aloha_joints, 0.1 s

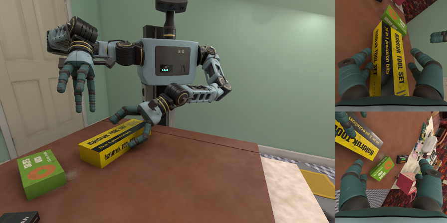R joints 67 105 -59 130 77 -62 40, 451 -416 177, 61 -9 -79, 78 -11 61, 112, tips 19 -66 131, 19 66 131, -19 66 131, -19 -66 131. L joints 53 -9 -73 71 65 -36 120, 434 -309 59, 12 -88 -47, -61 -44 66, 81, tips 19 48 131, 19 -49 131, -19 -50 131, -19 49 131. Torso joints 582. Camera 914 -361 282, -88 37 -31, 38 93 2
[0.931, -0.154, -1.271, 1.233, 1.131, -0.625, 2.089, 0.72, 0.019, 0.048, 0.131, 0.019, -0.049, 0.131, -0.019, -0.050, 0.131, -0.019, 0.049, 0.131, 1.162, 1.833, -1.024, 2.268, 1.338, -1.089, 0.697, 1.00, 0.019, -0.066, 0.131, 0.019, 0.066, 0.131, -0.019, 0.066, 0.131, -0.019, -0.066, 0.131, 0.582]

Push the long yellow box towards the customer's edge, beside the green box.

[0.892, -0.208, -1.303, 1.283, 0.885, -0.644, 2.339, 0.73, 0.019, 0.049, 0.131, 0.019, -0.049, 0.131, -0.019, -0.049, 0.131, -0.019, 0.049, 0.131, 1.162, 1.833, -1.023, 2.269, 1.338, -1.090, 0.697, 1.00, 0.019, -0.066, 0.131, 0.019, 0.066, 0.131, -0.019, 0.066, 0.131, -0.019, -0.066, 0.131, 0.582]
